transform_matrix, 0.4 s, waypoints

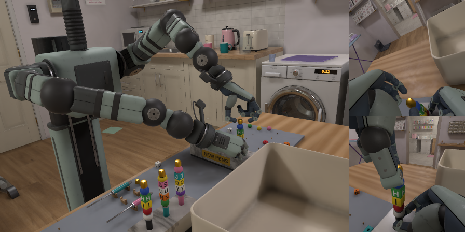R 663 93 67, -6 74 -67, 100 8 0, 2, tips 12 28 104, 13 49 105, 6 37 56, -8 35 50. L 665 100 144, 13 -22 -97, -83 -56 1, 17, tips 14 -19 91, 14 -60 91, 5 -36 63, -8 -34 55. Base. Camera 1002 -510 410, -66 68 -32, 74 67 -8
right matrix: -0.054 0.997 -0.058 0.663 0.665 0.079 0.743 0.093 0.745 0.002 -0.667 0.067; gripper: 0.002; thumb: 0.012 0.028 0.104; index: 0.013 0.049 0.105; middle: 0.006 0.037 0.056; ring: -0.008 0.035 0.050
left matrix: 0.542 -0.830 0.133 0.665 -0.800 -0.558 -0.221 0.100 0.258 0.014 -0.966 0.144; gripper: 0.017; thumb: 0.014 -0.019 0.091; index: 0.014 -0.060 0.091; middle: 0.005 -0.036 0.063; ring: -0.008 -0.034 0.055
base: 0.000 0.000 0.000

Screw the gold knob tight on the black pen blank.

right matrix: -0.056 0.997 -0.053 0.663 0.671 0.078 0.737 0.093 0.739 0.006 -0.674 0.067; gripper: 0.000; thumb: 0.013 0.033 0.103; index: 0.014 0.045 0.104; middle: 0.006 0.037 0.055; ring: -0.008 0.035 0.049
left matrix: 0.835 -0.506 0.216 0.665 -0.488 -0.862 -0.134 0.099 0.255 0.006 -0.967 0.140; gripper: 0.011; thumb: 0.014 -0.022 0.090; index: 0.014 -0.056 0.091; middle: 0.005 -0.036 0.062
